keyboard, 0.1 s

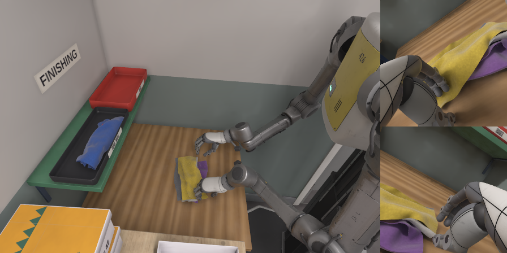R 94 822 729, -39 92 -6, -91 -37 18, 22, tips 15 32 134, 25 70 135, 7 70 135, -11 71 131. L 110 868 528, -5 100 8, 99 6 -8, 39, tips 14 -24 134, 25 -79 136, 7 -78 135, -11 -79 131. Base. Camera 885, 3 66 75, 100 -4 0

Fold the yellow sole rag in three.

L> x3 thumb 1 -2 0 index 0 2 0 middle 0 2 0 ring 0 2 0
